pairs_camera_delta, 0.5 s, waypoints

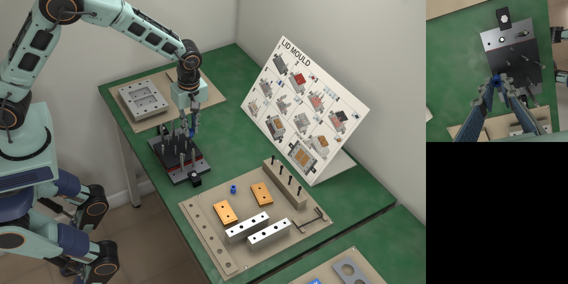R -72 -42 1345, -1 68 73, -87 35 -34, 16. Base. Camera 1059, 1 -68 -73

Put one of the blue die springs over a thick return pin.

position x=+0 y=+8 z=+8 rotation rx=+0.0 ry=+0.1 rz=-0.1 grip=-9
